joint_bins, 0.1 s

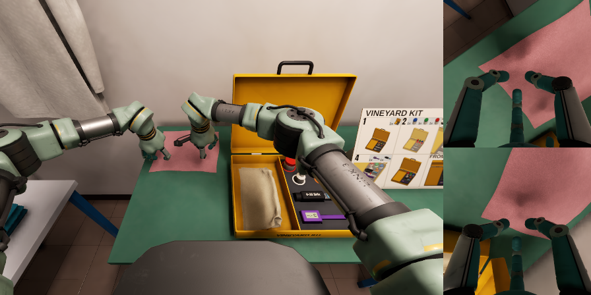R joints 82 -4 -95 59 -133 91 -141, 610 69 81, 23 -1 -97, 97 -1 23, 31, tips 0 -23 147, 20 12 147, -20 12 146. L joints 80 39 -95 85 -131 81 26, 605 250 55, 23 -1 -97, 97 -1 23, 31, tips 0 23 147, 20 -12 146, -20 -12 147. Torso joints 402. Base. Head 0 46. Camera 109 3 618, 69 0 -72, 0 -100 0

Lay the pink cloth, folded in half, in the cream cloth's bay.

127 128 127 127 128 127 128 55 128 128 128 128 128 128 128 128 128 128 128 128 128 128 128 128 57 128 128 128 128 128 128 128 128 128 128 128 128 128 128 128
